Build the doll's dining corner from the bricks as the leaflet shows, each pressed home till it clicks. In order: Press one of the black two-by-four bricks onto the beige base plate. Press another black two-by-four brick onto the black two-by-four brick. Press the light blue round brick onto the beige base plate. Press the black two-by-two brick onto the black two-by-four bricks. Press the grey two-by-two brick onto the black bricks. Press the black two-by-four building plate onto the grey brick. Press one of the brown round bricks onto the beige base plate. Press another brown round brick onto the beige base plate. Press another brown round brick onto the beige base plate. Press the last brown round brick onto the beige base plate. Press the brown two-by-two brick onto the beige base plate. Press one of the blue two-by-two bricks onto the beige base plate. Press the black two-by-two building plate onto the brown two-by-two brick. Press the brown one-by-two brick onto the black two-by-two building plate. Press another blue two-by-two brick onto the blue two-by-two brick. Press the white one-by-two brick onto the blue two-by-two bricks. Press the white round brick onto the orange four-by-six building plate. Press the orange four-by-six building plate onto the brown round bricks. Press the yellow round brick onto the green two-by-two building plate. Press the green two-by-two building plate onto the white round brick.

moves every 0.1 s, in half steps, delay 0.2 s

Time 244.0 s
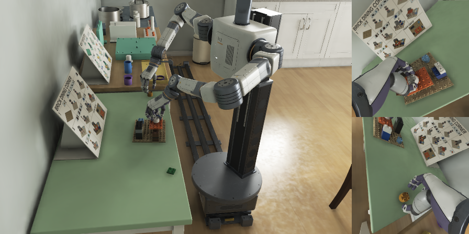C532 R466719671500600500442500418053t515513624i524581625m506580625r490540566l479539560e514626750 L480710577500600503600500508024t515475625i523437626m506436625r490457556l478458551e552640512

R499536498i500495500m500496500 L498502501502506499500
R499528498t500504500i500495500m500496500 L498504501
R501518502t500504500i500495500m500496500 L500506500
Ri500496500m500496500 L501506502t502474492m500510496
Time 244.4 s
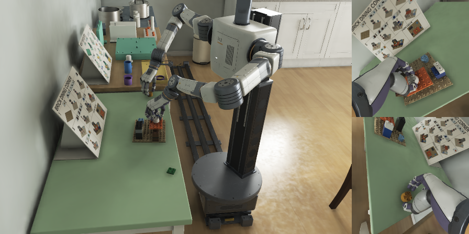C532 R466724670500600500443500418042t515519624i524576625m506576625r490540566l479539560e511627749 L479710577500600504600499505024t515475625i523437626m506436625r490457556l478458551e553640512

Rt500504500i500496500m500496500 L501506502
Rt500504500i500496500m500496500 L500508500
Rt500504500i500496500m500496500 L500512500
Rt500504500i500496500m500496500 L500516500
